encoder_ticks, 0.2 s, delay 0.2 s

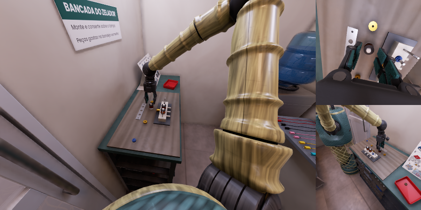R joints 151 33 10 110 -45 -51 67, 683 -365 90, 1 0 -100, -69 -73 -1, 45. Torso joints 563. Head -34 38. Camera 121 -49 544, 65 -44 -61, -56 -83 0
3770,2425,2156,3298,1541,1464,2810,45,563,1660,2480

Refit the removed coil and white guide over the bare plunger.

3752,2422,2147,3305,1533,1492,2813,26,563,1661,2480
